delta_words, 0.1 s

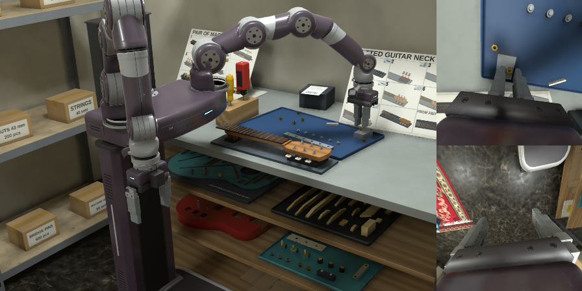R -203 681 1226, 0 100 0, 64 0 77, 94. L 480 710 1848, 1 100 0, -68 0 73, 20. Base. Camera 767, -2 39 92, 100 5 0

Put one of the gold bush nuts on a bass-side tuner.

R right 0 L left 1 down 9 tipaway 0 B500500500
